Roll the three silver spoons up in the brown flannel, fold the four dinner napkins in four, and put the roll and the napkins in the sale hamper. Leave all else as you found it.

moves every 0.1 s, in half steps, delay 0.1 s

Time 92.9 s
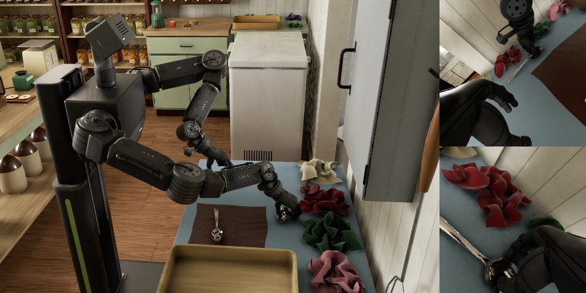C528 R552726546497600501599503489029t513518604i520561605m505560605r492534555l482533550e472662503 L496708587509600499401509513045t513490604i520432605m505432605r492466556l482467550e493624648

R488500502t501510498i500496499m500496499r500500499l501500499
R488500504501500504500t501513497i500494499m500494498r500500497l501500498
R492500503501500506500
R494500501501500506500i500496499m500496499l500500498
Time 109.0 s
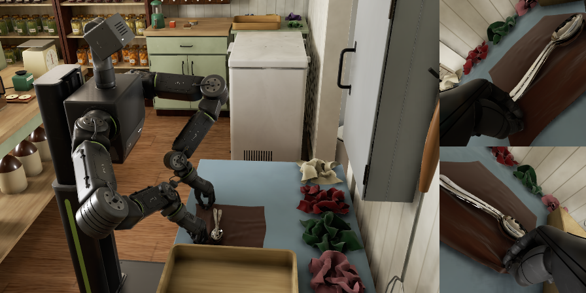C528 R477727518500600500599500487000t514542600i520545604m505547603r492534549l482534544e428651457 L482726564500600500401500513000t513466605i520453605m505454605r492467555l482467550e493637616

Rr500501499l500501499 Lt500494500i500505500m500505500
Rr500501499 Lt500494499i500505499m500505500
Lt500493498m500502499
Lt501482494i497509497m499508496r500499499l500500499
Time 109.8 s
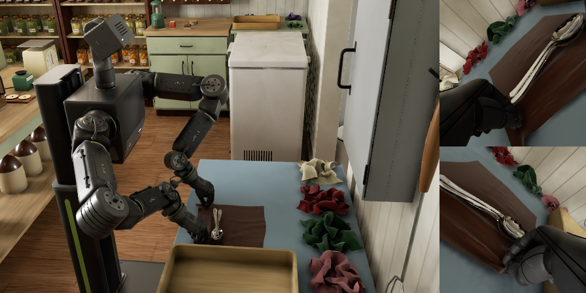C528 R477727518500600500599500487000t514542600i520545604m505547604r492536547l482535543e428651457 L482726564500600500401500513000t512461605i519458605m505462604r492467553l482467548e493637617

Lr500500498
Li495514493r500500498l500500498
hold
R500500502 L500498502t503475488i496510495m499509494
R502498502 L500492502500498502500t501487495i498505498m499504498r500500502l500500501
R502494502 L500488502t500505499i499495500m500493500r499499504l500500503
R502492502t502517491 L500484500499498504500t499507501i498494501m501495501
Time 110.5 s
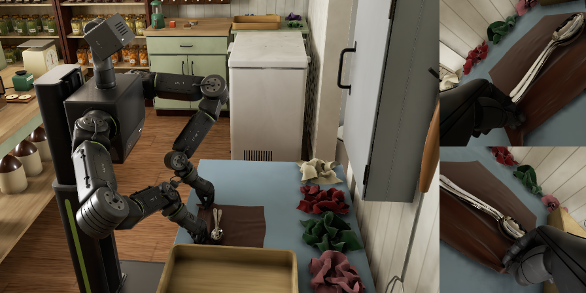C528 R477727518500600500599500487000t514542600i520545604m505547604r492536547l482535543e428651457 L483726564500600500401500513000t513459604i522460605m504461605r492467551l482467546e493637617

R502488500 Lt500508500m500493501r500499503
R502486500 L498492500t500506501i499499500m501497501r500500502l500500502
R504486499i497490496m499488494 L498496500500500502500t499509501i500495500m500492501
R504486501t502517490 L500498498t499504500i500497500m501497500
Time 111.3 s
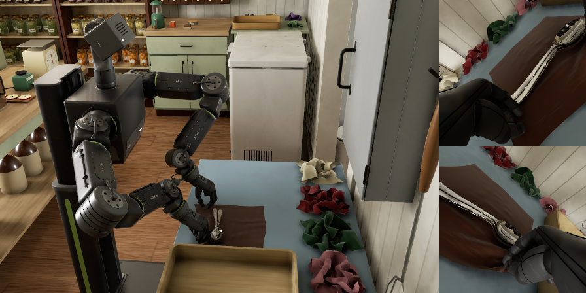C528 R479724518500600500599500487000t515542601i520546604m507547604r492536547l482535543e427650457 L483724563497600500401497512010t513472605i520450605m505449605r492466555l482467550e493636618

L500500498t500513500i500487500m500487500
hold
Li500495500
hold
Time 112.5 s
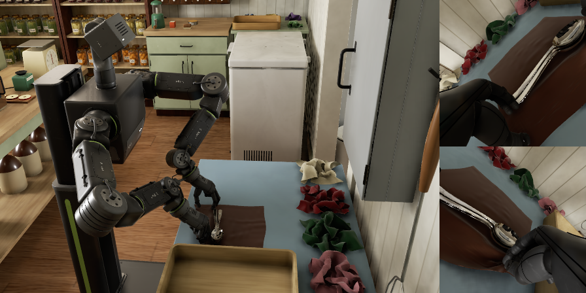C528 R479722518500600500599500487000t515542601i520546604m507547604r492536547l482535543e427649456 L483724563497600500401497512036t512485605i520436606m505436605r492466555l482467550e493636617

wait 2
L500502502t500499500i500501500m500501500
L500504502500502500500
L500508502t500494499i500503499m500502499r500500499l500500499
L500508502t500498500i500502500m500502500r501500500l501500500
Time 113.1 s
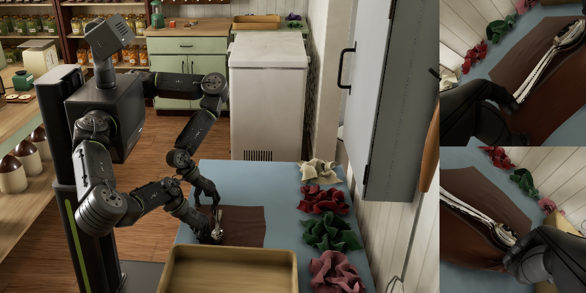C528 R479722518500600500599500487000t515542601i520546604m507547604r492536547l482535543e427649456 L483725563497600500401497512035t513485605i520437606m505437605r492466555l482467550e493636618

L498508500t500495500i500502500m500502500r500500499
L498506500t500501500i500500501r500500501
L498504500
L500502502
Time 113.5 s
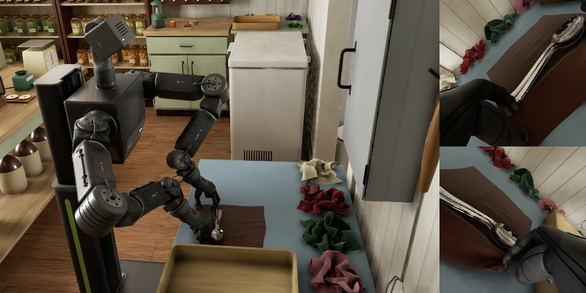C528 R479722518500600500599500487000t515542601i520546604m507547604r492536547l482535543e427649456 L483726563496600501401496513029t513481604i520439605m505439605r492466555l483467550e493637618

Li500500499
hold
hold
Li500499500
Lm500499500
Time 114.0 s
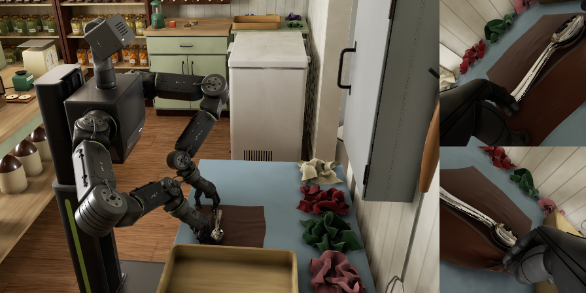C528 R479722518500600500599500487000t515542601i520546604m507547604r492536547l482535543e427649456 L483726563497600501401497513030t512483604i520440605m505440605r492466556l483467550e493637618

L498500502
L498502502
Lm500499501
hold
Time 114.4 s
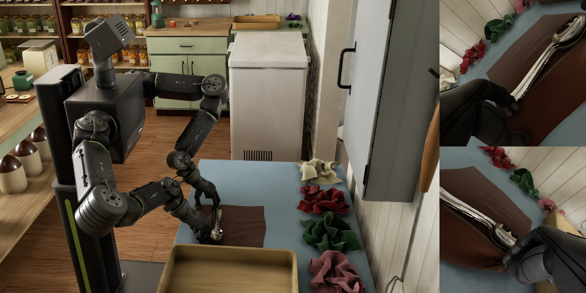C528 R479722518500600500599500487000t515542601i520546604m507547604r492536547l482535543e427649456 L483726563497600500401497513031t512483604i520439605m505439605r492466556l483467550e493637618

L498504502i500499501
hold
hold
L498504502
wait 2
Lt500499500i500501500m500501500
Lt501493499i500504499m500503499r500500499l500500499
L500502502t500496500i500503500m500503500l499500500
L500502502t501493499i500504499m500503499
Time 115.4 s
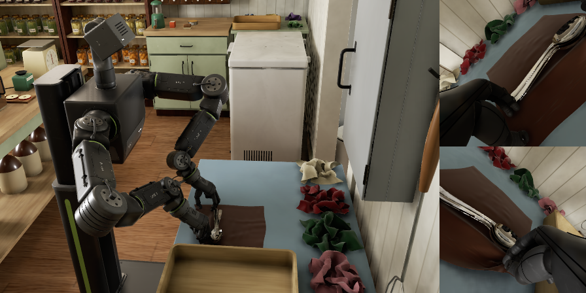C528 R479722518500600500599500487000t515542601i520546604m507547604r492536547l482535543e427649456 L484726563497600500401497513028t513481604i520440605m505440605r492466556l483467550e493637618

Lt500501501i500500501m500500501
L500502502t500499500i500501500m500501500l501500500
Lt500492498i500504499m500504499r500500499l501500499
L502502502t500497500i500503500m500503500r500500501l501500500
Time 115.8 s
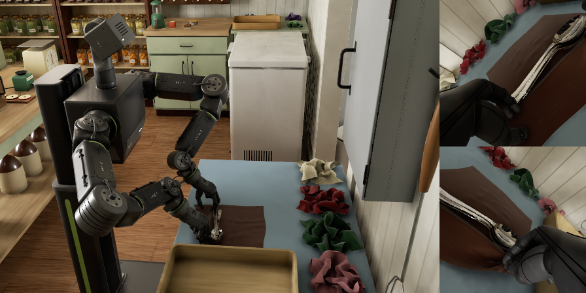C528 R479722518500600500599500487000t515542601i520546604m507547604r492536547l482535543e427649456 L484726563497600500401497513022t513478604i520443605m505443605r492466555l482467550e494637618

Lt500498501i500503501m500504501r500500501
L502500500t499500501i500502501m500503501
Lt500498500i500503500m500504500
L502502500i500501500m500501500
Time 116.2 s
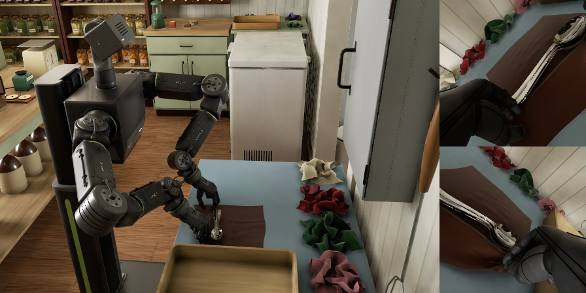C528 R479722518500600500599500487000t515542601i520546604m507547604r492536547l482535543e427649456 L484726563497600500401497513014t513474604i520447605m505447605r492466556l482467550e494637618

Lt501491497i500504498m500504498r500500498l500500499
L500502502t500497500i500503500m500504500r499500500l499500500
L502500502r499500500l500500501
Lt499501502m500503501r500500501l500500501
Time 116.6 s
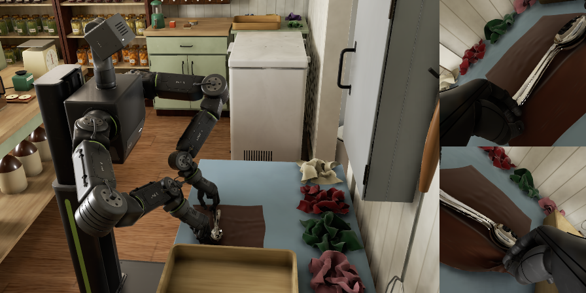C528 R479722518500600500599500487000t515542601i520546604m507547604r492536547l482535543e427649456 L485727562497600501401497513004t513468603i520451604m505451604r492466555l482467549e494637618

Lt500499501i500503501m500504501
Lt500497500m500504500
L500502502t500495500i500504500m500505500
Lt500495500i500505500m500505500
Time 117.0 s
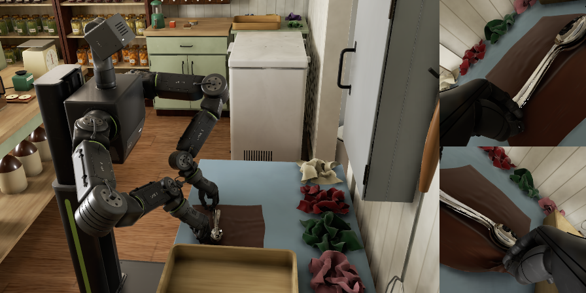C528 R479722518500600500599500487000t515542601i520546604m507547604r492536547l482535543e427649456 L485726562497600501401497513001t513468605i520454605m505456605r492466556l482467550e494637618

Lt500496500i500505500m500505500
Lt500494500i500505499m500504500
Lt500492499m500502499
Lt501483493i498508497m499507496r500500498l500500498
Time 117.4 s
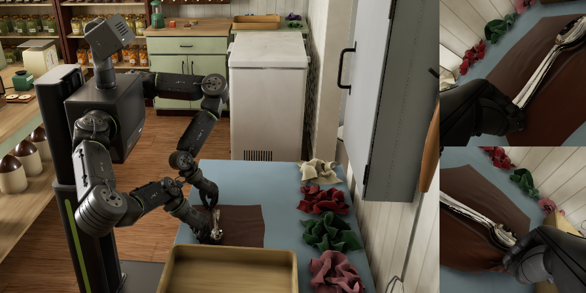C528 R479722518500600500599500487000t515542601i520546604m507547604r492536547l482535543e427649456 L486726562497600501401497513000t513465605i520458606m505460606r492466556l482467550e494637618

Lt503471486i495514493m498513492l501500498
Lt504467483i494516492m497515491r500500497
Lm498514491l501500498
L498498502t504470484r500500498
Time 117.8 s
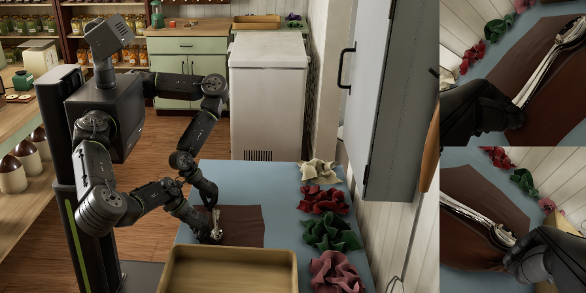C528 R479722518500600500599500487000t515542601i520546604m507547604r492536547l482535543e427649456 L485726562496600501401496513000t513461605i520460605m505462605r492466554l482467549e494637618

L496496503t502478489i496510495m498509493r500500499
L494492501t501491496i498505498m500503497r500500502l500500501
L492488501t500507500i500496500m500492500
L490486501t499507501i500499500m500497500r500499503
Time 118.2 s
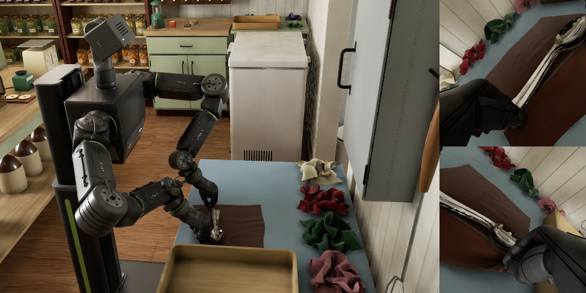C528 R479722518500600500599500487000t515542601i520546604m507547604r492536547l482535543e427649456 L485726562496600501401496513000t514460604i521458606m506461605r492466553l482467548e494637618

L488490502t499509500i499496499m500493500r500500502l500500502
L486494502t499505501i499499500m500496502
L484498502500500498500t499509500i500494500m500491501
L482498502t499503500i500498500m500497500
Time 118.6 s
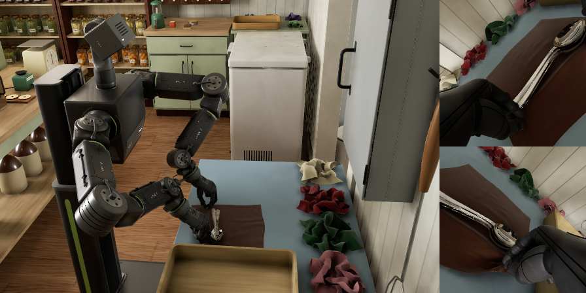C528 R479722518500600500599500487000t515542601i520546604m507547604r492536547l482535543e427649456 L484725562497600500401497513000t513467604i520454605m505455605r492466556l482467550e494636618

L482500502499500496500t500507500i500493500m500493500
L482500502t500502500i500498500m500498500
L484500502t500507500i500493500m500493500
L488500502498500498500t500510500i500490500m500490500
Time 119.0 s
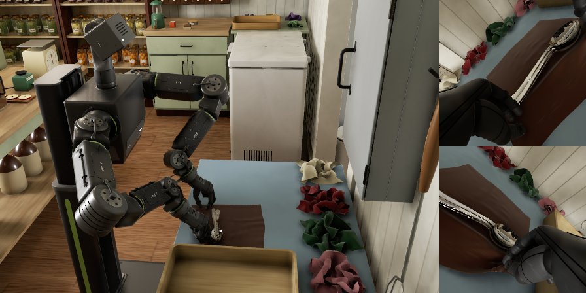C528 R479722518500600500599500487000t515542601i520546604m507547604r492536547l482535543e427649456 L481725562498600500401498513011t513472604i520449605m505449605r492466556l482467550e493637617

L492502503t500511500i500489500m500489500
L494506503
L496508503
L496510503
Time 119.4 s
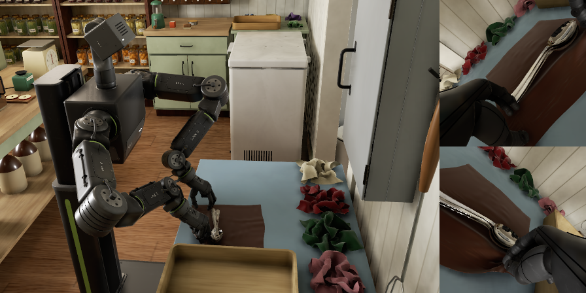C528 R479722518500600500599500487000t515542601i520546604m507547604r492536547l482535543e427649456 L480725563499600500401499513032t513483604i520438605m505438605r492466556l482467550e493638616

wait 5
L500502500
L500504500
hold
L498504502
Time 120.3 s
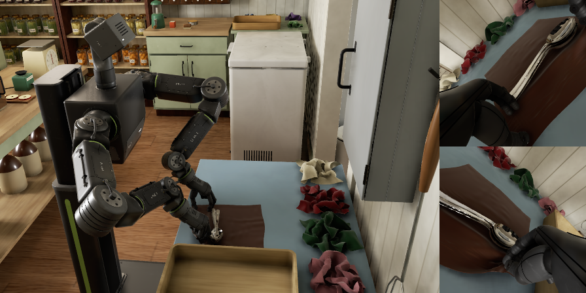C528 R479722518500600500599500487000t515542601i520546604m507547604r492536547l482535543e427649456 L480726562499600499401499513033t513484604i520438605m505438605r492466556l482467550e493639616

Li500499500
Lm500499501
L498504502
hold
Li500499500
Lm500498501
Li500498500
Li500498501
hold
L498506502500500498500
L498506502m500498501
hold
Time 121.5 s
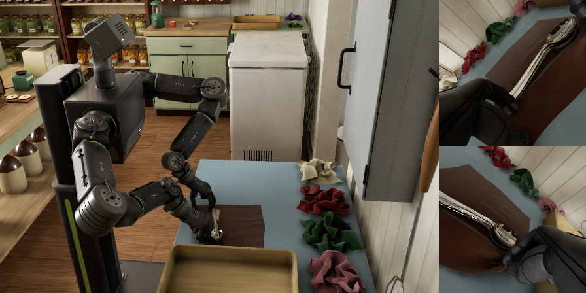C528 R479722518500600500599500487000t515542601i520546604m507547604r492536547l482535543e427649456 L480726562500600499401500513034t512484604i520438606m505438605r492466556l482467550e493639616

Lt500498500i500501500m500501500
Lt501491499i500505499m500504499r500500499l500500499
L500504502t501485497i499508498m500507498r500500497l500500498
Lt502483496i499509498m500508498l501500498
L500504502t502481494i499510498m500509497l501500498
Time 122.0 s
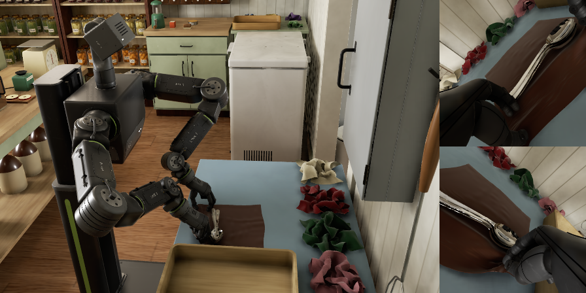C528 R479722518500600500599500487000t515542601i520546604m507547604r492536547l482535543e427649456 L480726562500600499401500513024t513478604i520441605m505441604r492466555l482467549e493640616

Lt501490497m500506499r500500498l501500498
L498504502t500499500i500503500m500502500r500500498
L498504502t499506503m500499502r500500498l500500498
Lt499507503i501499501r500500498l500500498
